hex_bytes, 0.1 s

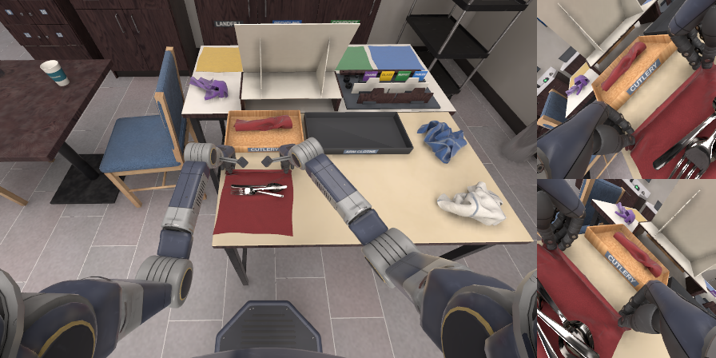R 60 673 496, 0 100 -1, -23 1 97, 0, tips 14 39 126, 20 51 126, 4 50 127, -12 47 122, -28 49 109. L -139 676 494, 0 100 0, -19 0 -98, 0, tips 17 -44 125, 22 -57 126, 4 -49 127, -13 -47 121, -27 -49 109. Base. Head 0 56. Camera 706, 0 83 56, 100 0 0

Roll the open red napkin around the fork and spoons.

8047EB7D37F87FB7FFFFF8008008008008008008008008008008008008008008008058247C8800800800FFF800800800800800800800800800800800800800800800800800800800800
